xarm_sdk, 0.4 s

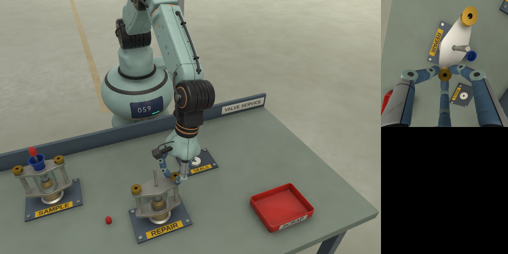R 601 -61 968, 0 -22 -98, -99 15 -3, 23, tips 0 -19 146, 18 10 147, -16 10 145. Base. Camera 1126 -243 1566, -73 31 -61, 40 92 0
arm.set_servo_cartesian([601.4, -60.9, 968.0, -178.0, -12.3, -98.8])
arm.set_gripper_position(136)
arm.move_thumb(0.0, -19.0, 145.8)
arm.move_index(17.9, 10.0, 146.8)
arm.move_middle(-15.7, 9.7, 144.8)
base.move(0.0, 0.0, 0.0)

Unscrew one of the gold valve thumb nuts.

arm.set_servo_cartesian([601.3, -60.8, 967.4, -171.2, -12.8, -124.4])
arm.set_gripper_position(175)
arm.move_thumb(0.0, -23.7, 145.3)
arm.move_index(21.6, 12.1, 146.3)
arm.move_middle(-18.9, 11.9, 144.9)
